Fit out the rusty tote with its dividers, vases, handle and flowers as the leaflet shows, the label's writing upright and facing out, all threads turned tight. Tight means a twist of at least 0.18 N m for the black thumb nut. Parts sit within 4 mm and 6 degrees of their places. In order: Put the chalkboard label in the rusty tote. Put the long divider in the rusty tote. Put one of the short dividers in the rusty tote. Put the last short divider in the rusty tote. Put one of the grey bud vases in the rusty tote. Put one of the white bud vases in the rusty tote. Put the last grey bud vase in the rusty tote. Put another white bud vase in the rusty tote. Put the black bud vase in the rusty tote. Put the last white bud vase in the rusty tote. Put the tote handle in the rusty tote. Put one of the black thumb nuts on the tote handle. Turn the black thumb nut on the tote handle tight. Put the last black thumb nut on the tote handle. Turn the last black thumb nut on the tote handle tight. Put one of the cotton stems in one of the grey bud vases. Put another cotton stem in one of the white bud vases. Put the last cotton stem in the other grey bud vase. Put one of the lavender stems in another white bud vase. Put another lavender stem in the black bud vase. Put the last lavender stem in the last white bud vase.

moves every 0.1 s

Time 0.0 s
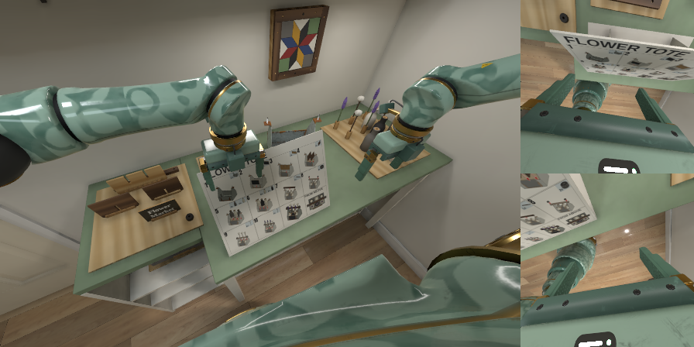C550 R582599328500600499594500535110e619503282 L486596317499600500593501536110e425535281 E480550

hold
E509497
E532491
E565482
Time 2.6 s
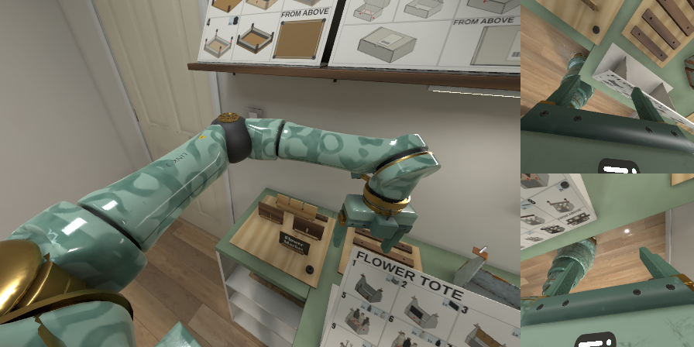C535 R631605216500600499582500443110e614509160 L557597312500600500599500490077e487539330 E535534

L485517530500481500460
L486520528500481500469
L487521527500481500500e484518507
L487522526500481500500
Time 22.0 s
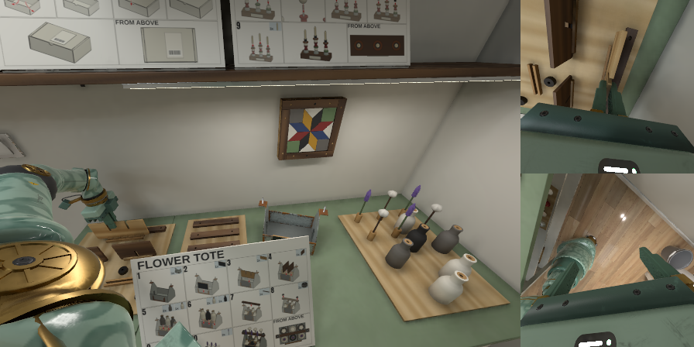C535 R631605216500600499582500443110e614509160 L361643364500600499485501599006e394556310 E535534

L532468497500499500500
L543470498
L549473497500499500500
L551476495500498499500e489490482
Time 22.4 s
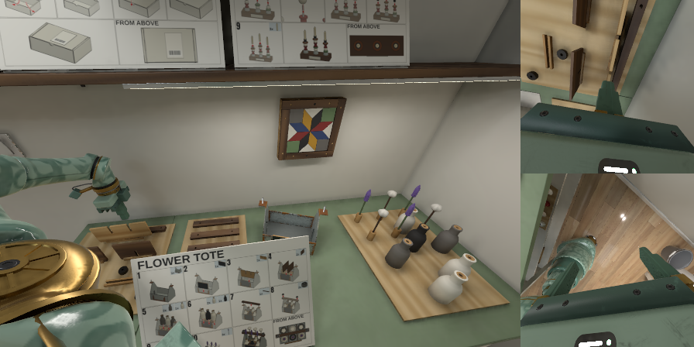C535 R631605216500600499582500443110e613509160 L379631363499600500484500599000e386545299 E535534

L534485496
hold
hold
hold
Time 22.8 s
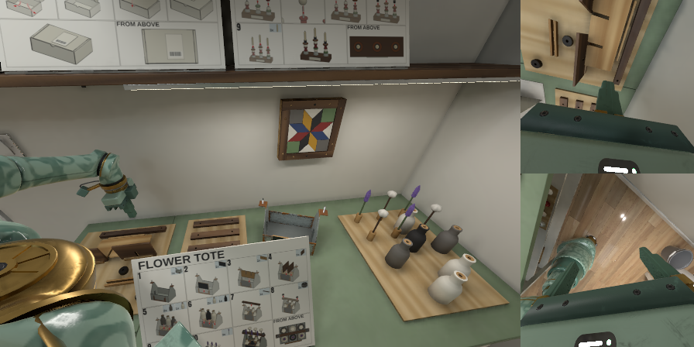C535 R631605216500600499582500443110e614509160 L385630362501600500483500598000e384544296 E535534

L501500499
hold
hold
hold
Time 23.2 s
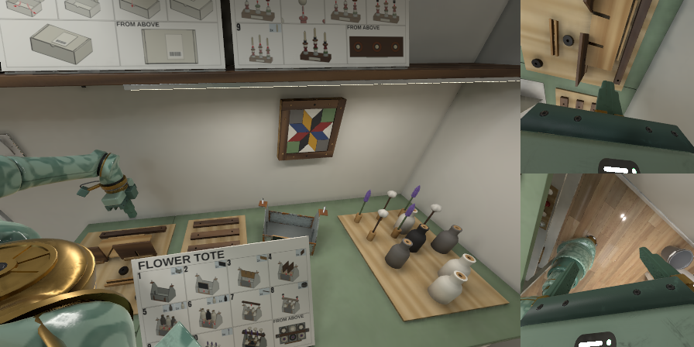C535 R631606216500600499582500443110e614510160 L386629362501600500483500598000e384544297 E535534

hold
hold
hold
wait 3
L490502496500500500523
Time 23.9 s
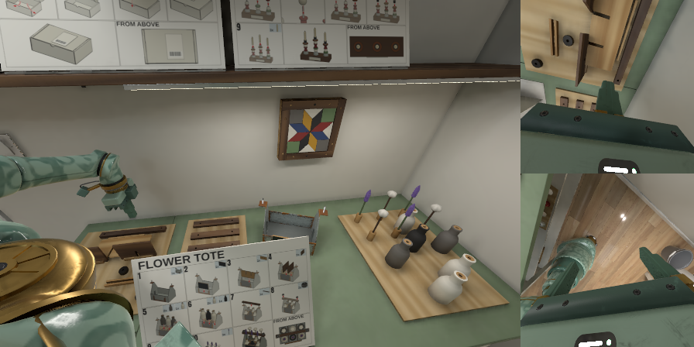C535 R631605216500600499582500443110e614509160 L386630362501600500483500598000e384544297 E535534

L480504492500501500540
L474505489500501500538
L473505489500501501534
L473505489500501501500
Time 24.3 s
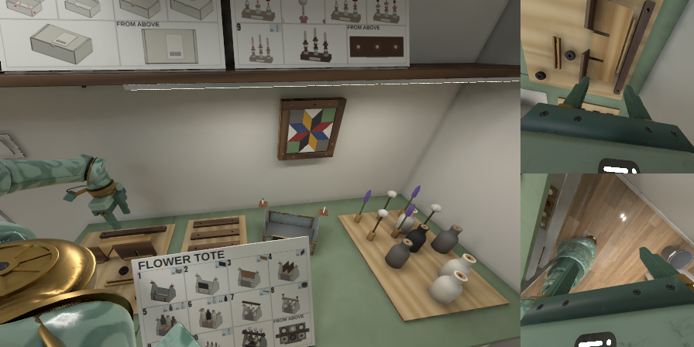C535 R631605216500600499582500443110e614509160 L376632358500600500484500599073e383544294 E535534

L474506489500501500520
L475509490500501500500
L478513492500501501500
L487521495
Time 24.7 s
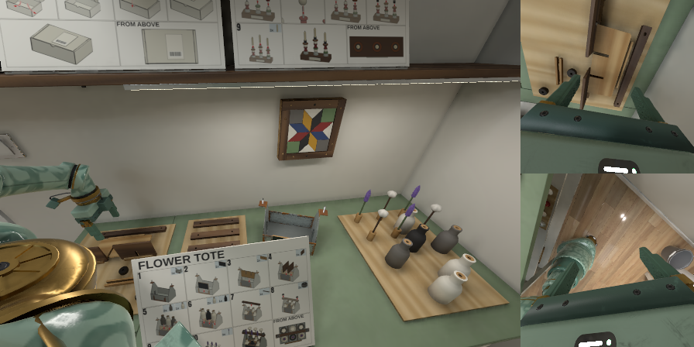C535 R631605216500600499582500443110e614510160 L365636354500600500485500599093e383544294 E535534

L496528498
L500531500
L500530500500500500500
L500528500
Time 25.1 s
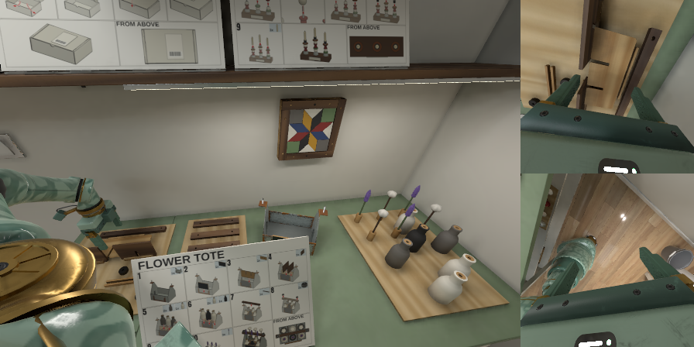C535 R631605216500600499582500443110e614509160 L364648353500600499485501599093e387549301 E535534

L500525500
L500518499
L500511499
L500505499
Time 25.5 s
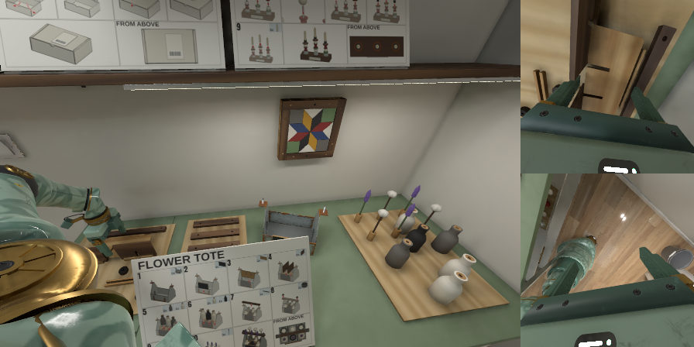C535 R631605216500600499582500443110e614509160 L364657353500600499485500599093e391553306 E535534

L500502500
L501501500
hold
hold
